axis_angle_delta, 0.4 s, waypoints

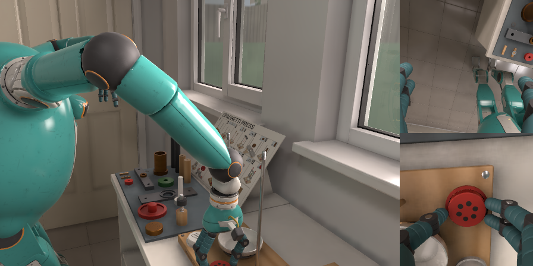R 299 -596 48, -1 1 -100, -98 20 2, 45, tips 0 -32 146, 12 31 147, -12 30 147. L 358 234 287, 0 0 -100, 0 -100 0, 126, tips 0 75 145, 12 -74 147, -12 -74 147. Base. Camera -101 -1084 521, 55 79 -27, 82 -57 1

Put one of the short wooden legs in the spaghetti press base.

right position: 0.3 4.6 4.2; rotation: -0.25 -0.96 -0.11 0.1; gripper: 5.0; thumb: 0.0 -0.3 0.0; index: 0.0 0.2 0.0; middle: 0.0 0.3 0.0
left position: 0.0 0.0 0.0
base: 0.0 0.0 0.0
